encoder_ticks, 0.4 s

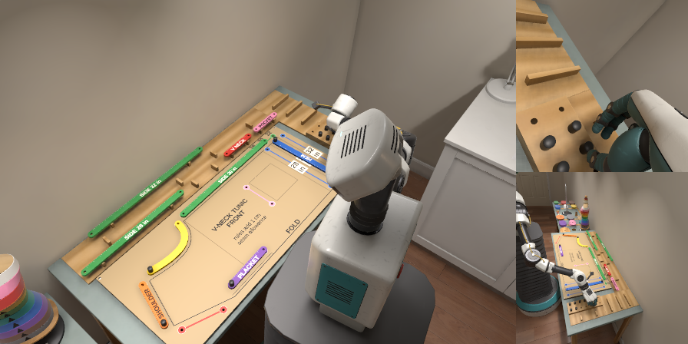R joints -8 63 62 32 -46 65, 300 -779 53, 1 -3 -100, 34 -94 3, 21, tips 15 29 125, 23 64 126, 6 65 126, -10 40 66, -21 39 60. Torso joints 405. Base. Camera -65 522 1248, 32 -58 -75, -87 -48 0
1953,2766,2758,2414,1521,2786,21,15,29,125,23,64,126,6,65,126,-10,40,66,-21,39,60,405,0,0,2048

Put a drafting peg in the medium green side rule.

2007,2714,2703,2373,1539,2748,21,15,29,125,23,64,126,6,65,126,-10,40,65,-21,39,60,405,0,0,2048
